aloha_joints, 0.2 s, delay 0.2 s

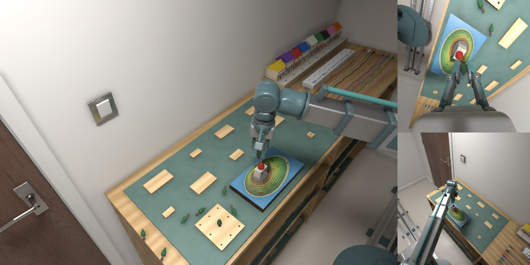R joints -31 101 79 79 0 -101 -91, 571 311 1037, 0 1 -100, 85 52 0, 14. Torso joints 659. Base. Camera 247 843 1696, 56 -47 -68, -69 -72 -7
[-0.537, 1.759, 0.079, 0.079, 0.007, -1.756, -1.580, 0.15, 0.659, 0.000, 0.000, 0.000]

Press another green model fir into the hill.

[-0.449, 1.619, 0.062, 0.062, -0.002, -1.618, -1.747, 0.00, 0.659, 0.000, 0.000, 0.000]
